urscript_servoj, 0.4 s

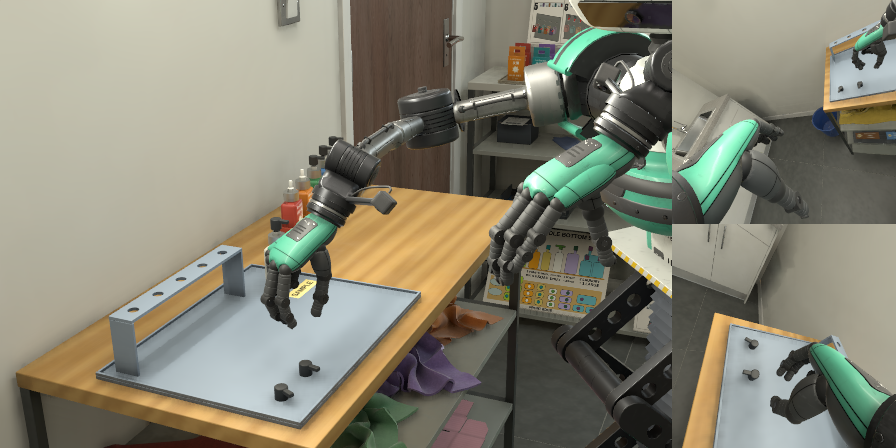R joints 85 22 -81 84 54 -64 42, 597 27 82, -1 0 -100, 91 40 0, 30, tips 15 24 124, 24 69 126, 6 70 125, -10 40 66, -21 39 60. L joints 1 69 47 133 80 -101 28, 370 364 274, 0 0 -100, -100 0 0, 96, tips 15 12 123, 21 -106 124, 4 -106 125, -13 -107 122, -28 -104 102. Torso joints 231. Base. Camera 720 1173 636, -14 -93 -34, -99 16 -3
servoj([1.4792, 0.3810, -1.4103, 1.4734, 0.9357, -1.1195, 0.7402]) # right
rq_move(175) # right
set_thumb([0.015, 0.024, 0.124]) # right
set_index([0.024, 0.069, 0.126]) # right
set_middle([0.006, 0.070, 0.125]) # right
set_ring([-0.010, 0.040, 0.066]) # right
set_little([-0.021, 0.039, 0.060]) # right
servoj([0.0254, 1.2107, 0.8164, 2.3258, 1.3954, -1.7630, 0.4801]) # left
rq_move(0) # left
set_thumb([0.015, 0.012, 0.123]) # left
set_index([0.021, -0.106, 0.124]) # left
set_middle([0.004, -0.106, 0.125]) # left
set_ring([-0.013, -0.107, 0.122]) # left
set_little([-0.028, -0.104, 0.102]) # left
set_torso([0.231])
set_base([0.000, 0.000, 0.0000])

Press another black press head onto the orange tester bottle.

servoj([1.4459, 0.2450, -1.4535, 1.3476, 0.8616, -1.0820, 0.8081]) # right
rq_move(174) # right
set_index([0.024, 0.070, 0.125]) # right
set_ring([-0.010, 0.041, 0.066]) # right
servoj([0.0264, 1.2113, 0.8167, 2.3258, 1.3973, -1.7632, 0.4811]) # left
